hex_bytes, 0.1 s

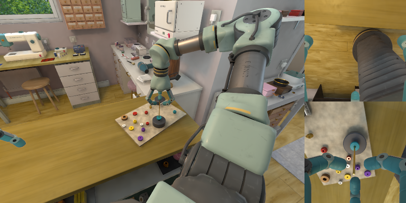R 36 389 523, 0 100 1, -5 1 -100, 32, tips 0 -24 132, 21 12 133, -21 12 132. L -363 272 139, 0 100 0, 55 0 83, 142, tips 0 82 147, 71 -41 147, -71 -41 147. Head -57 36. Camera 534, 0 59 81, 100 0 0

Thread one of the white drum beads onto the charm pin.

766825867800800800D048007F380081A80D7F37F380D7F3800800800800800800000800800800800800800800800800800800
